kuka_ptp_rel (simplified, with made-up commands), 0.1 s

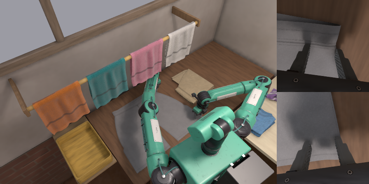R joints 98 72 -106 142 -96 83 -116, 358 -289 28, 0 0 -100, 11 -99 0, 44. L joints 93 -21 -117 24 117 -82 48, 725 -144 26, 0 0 -100, 10 -99 0, 47. Torso joints 465. Base. Camera -135 458 1258, 57 -31 -76, -52 -86 -4

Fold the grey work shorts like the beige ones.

L: PTP_REL {A1 0.00, A2 0.11, A3 0.00, A4 0.18, A5 -0.03, A6 0.07, A7 0.05}
